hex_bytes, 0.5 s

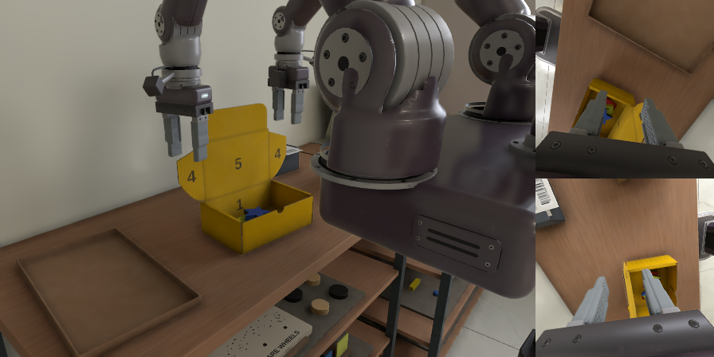R 50 200 1004, 0 100 -1, 69 0 -73, 50. L -151 211 730, 0 100 0, -86 0 51, 51. Base. Camera 428, 0 34 94, 100 0 0

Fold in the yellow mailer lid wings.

8027F680680080080077A66EAE67938057FDB3A73D800800800
